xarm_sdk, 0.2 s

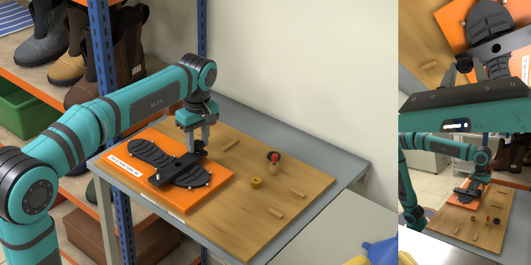R 584 151 82, 0 0 -100, -100 0 0, 38. Camera -135 -809 981, 49 65 -58, 79 -61 -1
arm.set_servo_cartesian([584.2, 151.2, 82.5, 179.9, -0.2, -90.2])
arm.set_gripper_position(294)

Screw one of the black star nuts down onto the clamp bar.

arm.set_servo_cartesian([584.2, 151.1, 83.5, 179.9, -0.2, -127.2])
arm.set_gripper_position(220)
